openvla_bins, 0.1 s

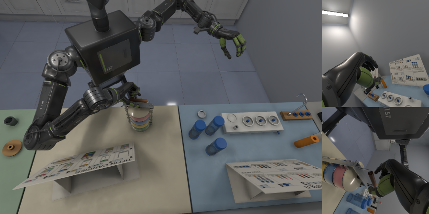R -107 -35 745, 65 41 64, 4 -86 51, 29, tips 15 16 125, 15 77 125, 7 44 74, -10 41 63, -21 39 59. L 342 -245 754, 39 89 23, -52 0 86, 29, tips 15 -24 124, 21 -69 125, 4 -68 125, -12 -70 122, -28 -71 109. Base. Camera 1764, 7 -48 -87

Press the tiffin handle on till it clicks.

129 125 122 128 128 128 78 128 128 128 128 128 128 128 128 128 128 128 128 128 128 128 128 128 128 128 128 128 77 128 128 128 128 128 128 128 128 128 128 128 128 128 128 128 128 128 128
